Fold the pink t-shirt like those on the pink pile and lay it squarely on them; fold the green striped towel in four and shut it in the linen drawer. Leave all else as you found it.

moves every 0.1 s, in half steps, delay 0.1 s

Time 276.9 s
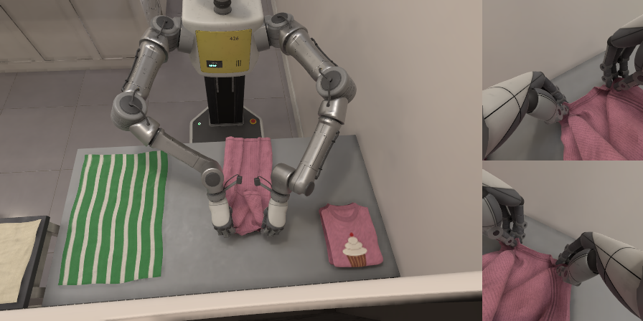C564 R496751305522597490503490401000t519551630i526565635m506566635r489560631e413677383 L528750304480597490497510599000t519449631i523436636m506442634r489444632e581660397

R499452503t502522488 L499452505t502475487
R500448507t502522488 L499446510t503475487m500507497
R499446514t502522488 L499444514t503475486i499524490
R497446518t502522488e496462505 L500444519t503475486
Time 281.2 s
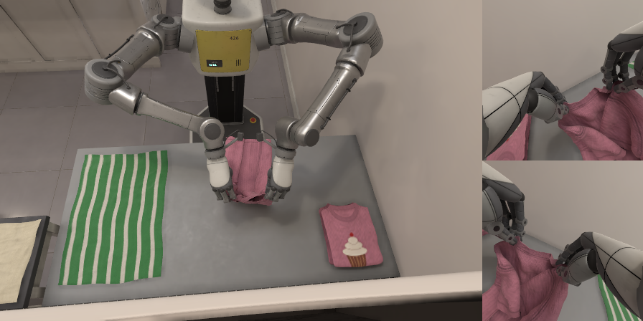C564 R496716327521596484503483402000t519551630i526565635m507566635r489559631e402651392 L528714326480597484497516599000t519449632i522436636m506443634r489446632e590629417

Rt502522488 Lt503474485 B445503500
Rt502522488 Lt503474485 B439503500
Rt502522488 Lt503474486 B437503500
Rt502522488 Lt503474486 B439503501
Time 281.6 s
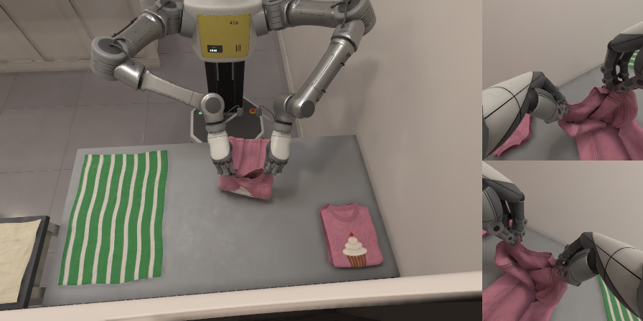C564 R496714351521596483503482402000t519551630i526565635m507566635r489559631e402651413 L528712350480596483497517598000t519449632i522436636m506443634r489446632e590629439

Rt502522488 Lt503474486 B445503501
Rt502522488 Lt503474486 B454503500
Rt502522488 Lt503474485 B467502500
Rt502522488 Lt503474485 B482501500
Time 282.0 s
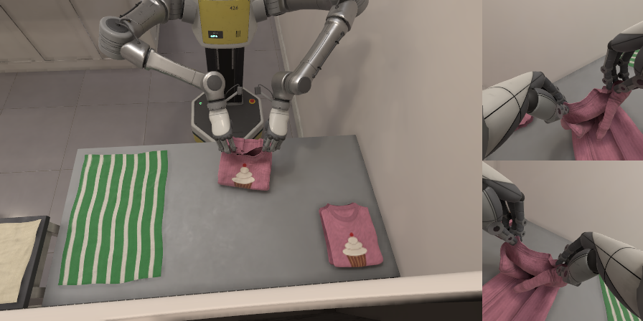C564 R496714373521596483503482402000t519551630i526565635m507566635r489559631e402651435 L528712372480596483497517598000t519449632i522436636m506443634r489446632e590629461

Rt502522488 Lt503474486
Rt502522488 Lt503474486
Rt502522488 Lt503474486
Rt502522488 Lt503474486
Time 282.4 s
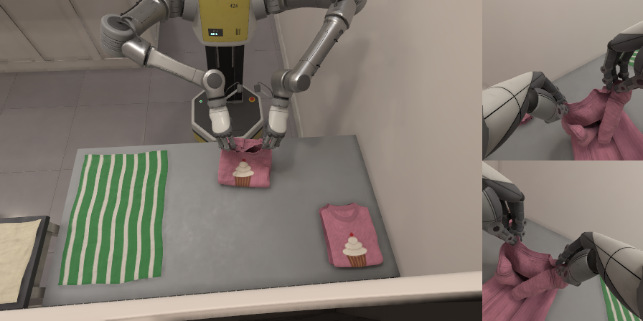C564 R496716374521596484503483402000t519551630i526565635m507566635r489559631e402652439 L528714373480596483497516599000t519449632i522436636m506443634r489446632e590630465

Rt502522488 Lt503474485
Rt502522488 Lt503474485
Rt502522488 Lt503474486
Rt502522488 Lt503474486
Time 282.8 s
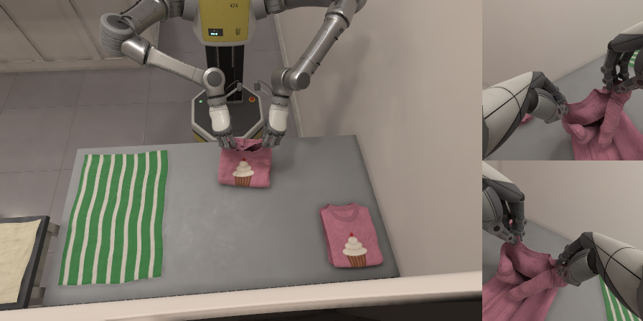C564 R496714375521596483503482402000t519551630i526565635m507566635r489559631e402651440 L528713374480596483497517598000t519449632i522436636m506443634r489446632e590629466

Rt502522488 Lt503474486
Rt502522488 Lt503474486
Rt502522488 Lt503474485
Rt502522488 Lt503474485
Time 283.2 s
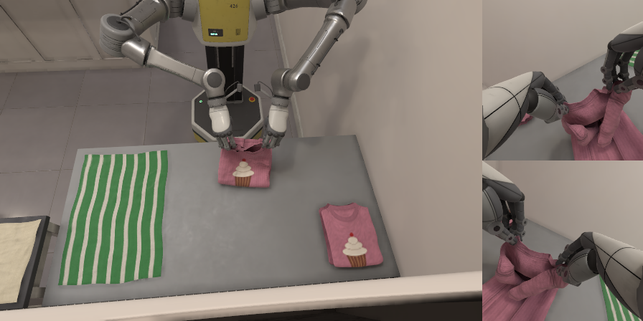C564 R496715375521596483503482402000t519551630i526565635m507566635r489559631e402651440 L528713374480596483497517599000t519449632i522436636m506443634r489446632e590629466

Rt502522488 Lt503474486
Rt502522488 Lt503474486
Rt502522488 Lt503474486
Rt502522488 Lt503474486
Rt502522488 Lt503474485
R499500505t502522488 L500500507t503474485
R499504510497502499500t502522488 L499504514497502499500t503474486
R500510516t502522488 L499508522496502500500t503474486
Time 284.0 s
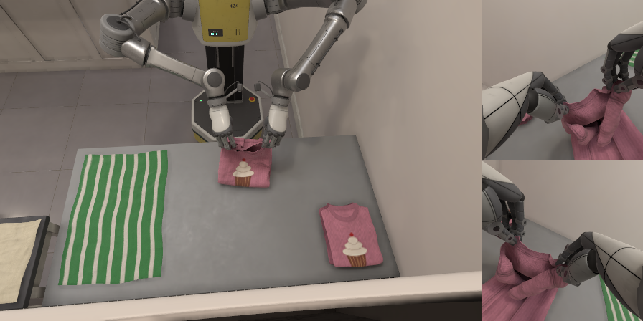C564 R496715375521596483503482402000t519551630i526565635m507566635r489559631e402651440 L528713374480596483497517599000t519449632i522436636m506443634r489446632e590629466

R501512521496502500500t502522488 L499510526496502500500t503474486
R500516523496502500500t502522488 L501514528495504499500t503474486
R501518525494504501500t502522488 L501518532493504500500t503474485
R501522528493504500500t502522488 L502522534493504500500t503474485
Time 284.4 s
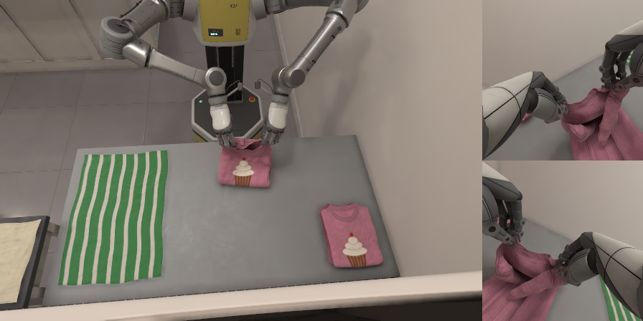C564 R496718379521596480501479402000t519551630i526565635m507566635r489559631e401654439 L528716379480596479499521598000t519449632i522436636m506443634r489446632e592629467

R501524528493504500500t502522488 L500522535493504500500t503474486
R501528528493504500500t502522488 L500526535493504500500t503474486
R502530529493502500500t502522488e507524493 L499528536491504501500t503474486
R502532529491502501500t502522488e509524492 L503532536490502499500t503474485
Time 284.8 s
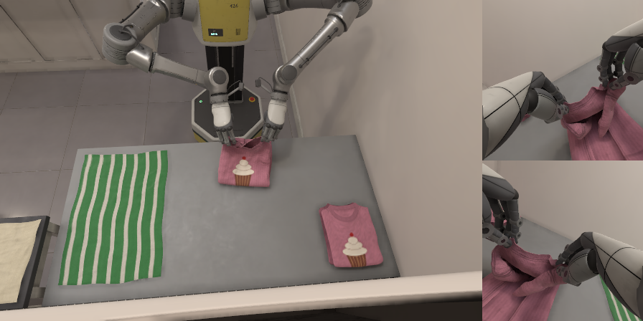C564 R496724384520594474498474403000t519551630i526565635m507566635r489559631e401658438 L529721386479594475502526597000t519449632i522436636m506443634r489446632e597633468

R502532529491502501500t502522488 L501534537490502499500t503474485
R500536531491504501500t502522488 L500538535488504500500t503474485
R500538531489502502500t502522488 L499540533489504502500t503474486e519546493
R501538528488502500500t502522488 L501542532491502501500t503474486
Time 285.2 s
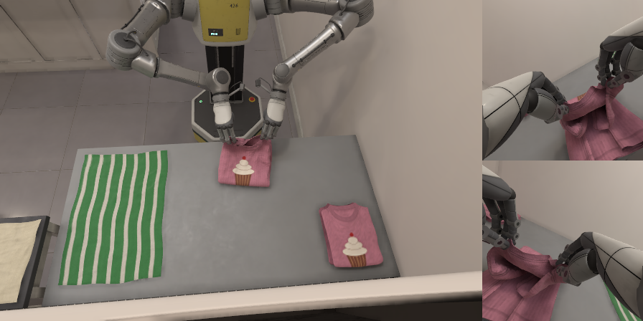C564 R497730389520593467496468405000t519551630i526565635m507566635r489559631e403664436 L529728392478592468504533594000t519449632i522436636m506443634r489446632e603641469

R501538525488502500500t502522488 L502542529491502501500t503474486
R500540523491502501500t502522488e519538493 L501542528490502499500t503474486
R502538522491502501500t502522488e519532493 L501542525491502501500t503474485
R500536519493502500500t502522488 L497542523491502501500t503474485e531582500
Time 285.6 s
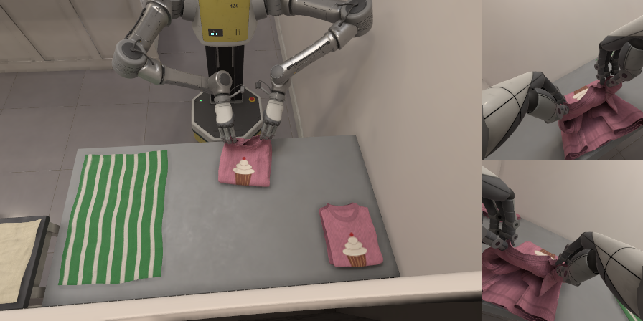C564 R497739394519590460495460408000t519551630i526565635m507566635r489559631e405672435 L529737397478590463505539592000t519449632i522436636m506443634r489446632e607650468

R500536516493502500500t502522488 L497540518492502502500t503474486e560638522
R501534513494502501500t502522488 L500538516494502501500t503474486e568672538
R501532513494502501500t502522488 L506536513494502501500t503474486
R500528512496502500500t502522488 L501532513494502501500t503474486e539670556
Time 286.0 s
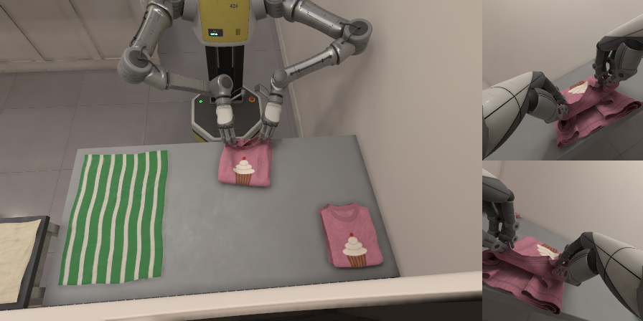C564 R497746396518588456494456410000t519551630i526565635m507566635r489559631e408678434 L529745401477588459506543590000t519449632i522436636m506443634r489446632e617673471

R498526508496502500500t502522488 L497528511494502501500t503474486e526672562
R499522505t502522488 L502528508496500500500t503474486e513650560
R499518505497500499500t502522488 L503522505t503474486e499614548
R499514505t502522488 L500516504496500500500t503474486e496582535
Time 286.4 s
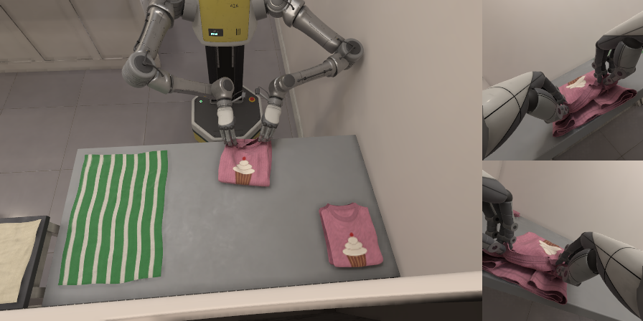C564 R498751398517587453494454412000t519551630i526565635m507566635r489559631e411683433 L530751402476587457507546589000t519449632i522436636m506443634r489446632e622704482

Rt502522488 Lt503474486e497544518
R498500501t502522488 Lt503474486
Rt502522488 Lt503474486
Rt502522488 Lt503474486
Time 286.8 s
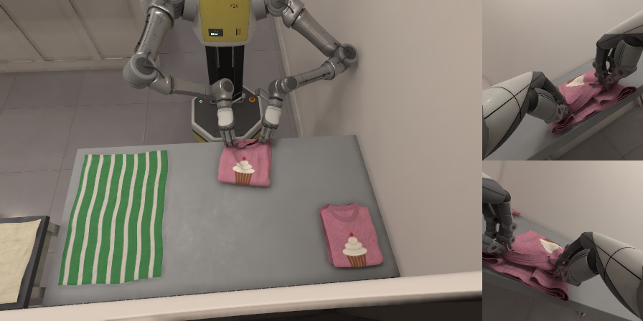C564 R498753398517586453493453412000t519551630i526565635m507566635r489559631e411685434 L530753402476586455506547588000t519449632i522436636m506443634r489446632e622714487

Rt502522488 Lt503474486
Rt502522488 Lt503474486
Rt502522488 Lt503474486
Rt502522488 Lt503474486
Rt502522488 Lt503474486
Rt502522488 Lt503474486
Rt502522488 Lt503474486
Rt502522488 Lt503474486
Rt502522488 L497498499t503474486
R499498498t502522488 Lt503474486 B499500500
R500498496t502522488 L498498497t503474486 B497500500
R500498493t502522488 L500498493t503474486 B496499500
